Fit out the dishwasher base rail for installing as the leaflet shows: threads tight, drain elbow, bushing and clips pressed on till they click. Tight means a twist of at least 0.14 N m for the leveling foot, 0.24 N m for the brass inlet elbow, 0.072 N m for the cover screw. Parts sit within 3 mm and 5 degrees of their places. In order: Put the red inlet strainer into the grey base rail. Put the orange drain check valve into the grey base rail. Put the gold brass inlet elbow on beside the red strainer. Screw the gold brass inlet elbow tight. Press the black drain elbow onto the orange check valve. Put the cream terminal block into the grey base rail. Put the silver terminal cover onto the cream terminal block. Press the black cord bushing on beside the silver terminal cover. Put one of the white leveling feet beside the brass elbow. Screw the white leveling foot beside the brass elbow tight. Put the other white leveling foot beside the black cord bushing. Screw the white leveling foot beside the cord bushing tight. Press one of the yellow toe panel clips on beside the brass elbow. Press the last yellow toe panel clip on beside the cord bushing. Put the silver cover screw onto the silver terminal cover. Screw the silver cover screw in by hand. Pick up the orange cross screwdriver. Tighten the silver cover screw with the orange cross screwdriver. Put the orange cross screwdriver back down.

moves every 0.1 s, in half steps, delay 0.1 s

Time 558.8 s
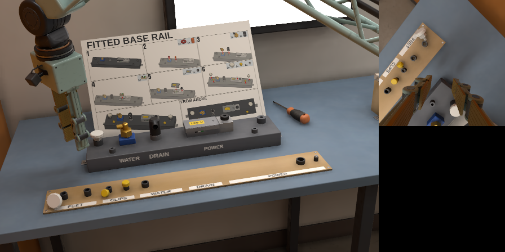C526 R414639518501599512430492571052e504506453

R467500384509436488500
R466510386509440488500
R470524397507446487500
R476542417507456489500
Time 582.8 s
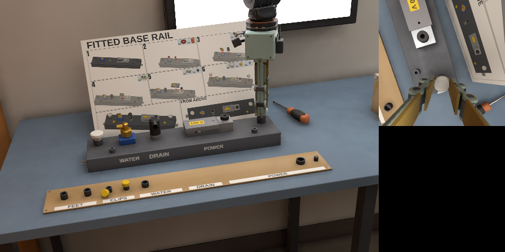C526 R546646568501600500534500594036e577479490

R498500500500582502500
R498500500500578500510
R498500500500552500508
hold
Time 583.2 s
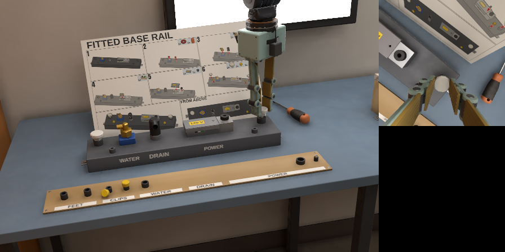C526 R546646568501600500579500561036e577479490

R498500500
R498500500500496500500
R500500500500470500500
R500500500500438500500
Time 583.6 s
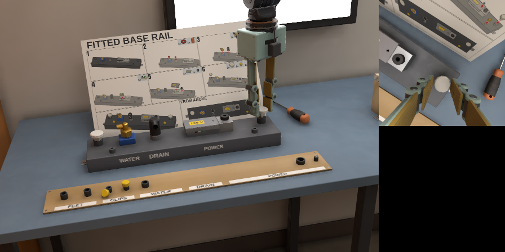C526 R546646568500600500579500561044e577479490

R500500500500420500500
R500500500500416500500
R500500500500416500500
R500500500500418500500
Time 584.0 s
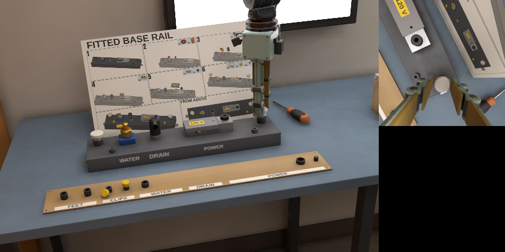C526 R546646568500600500533500595044e577479490

R500500500500418500500
R500500500500416500500
R500500500500416500500
R500500500500418500500
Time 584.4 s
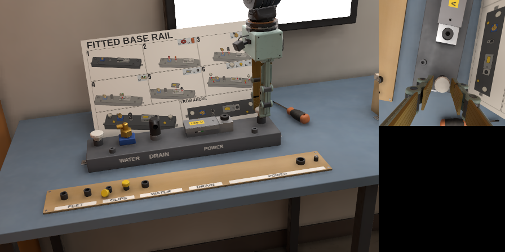C526 R546646568500600500471500596044e577479490

R500500500500418500500
R500500500500418500500
R500500500500418500500
R500500500500418500500
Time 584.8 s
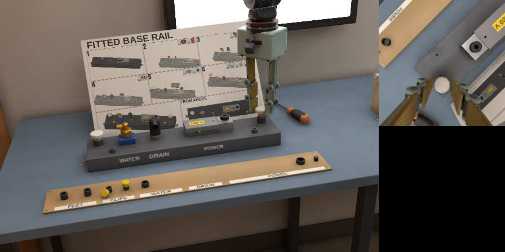C526 R546646568500600500421500562044e577479490

R500500500500418500500
R500500500500416500500
R500500500500416500500
R500500500500418500500
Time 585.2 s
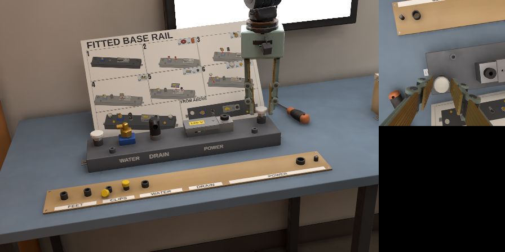C526 R546646568500600500400500504044e578479490

R500500500500418500500
R500500500500418500500
R500500500500418500500
R500500500500418498500
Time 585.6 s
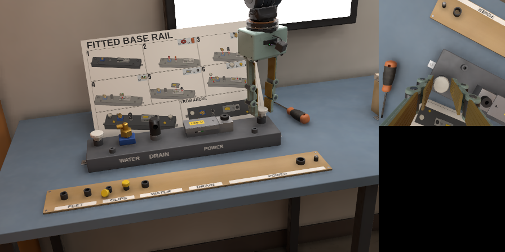C526 R546646568499600500416499445044e578479490

R500500500500418498500
R500500500500416500500
R500500500500416500500
R500500500500418500500
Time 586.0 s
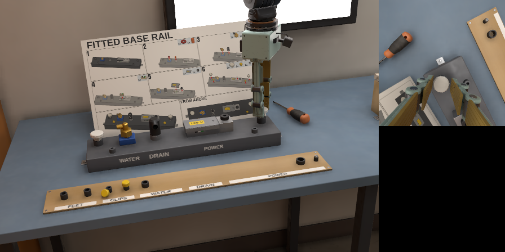C526 R546646568500600500464500407044e577479490

R500500500500418500500
R500500500500418500500
R500500500500418500500
R500500500500418500500
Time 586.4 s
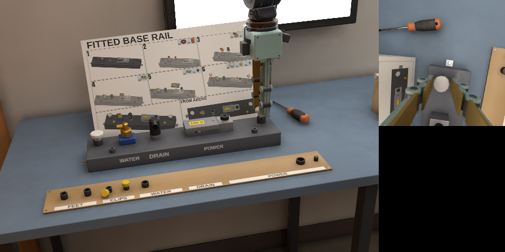C526 R546646568500600500524500403044e577479490

R500500500500416500500
R500500500500416500500
R500500500500418500500
R500500500500426500500
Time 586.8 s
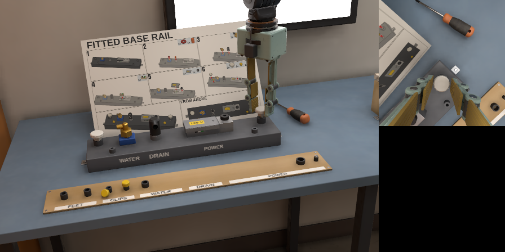C526 R546646568500600500576500435044e577479490

R500500500500456500500
R500500500500486500500
hold
R500500500500500500485
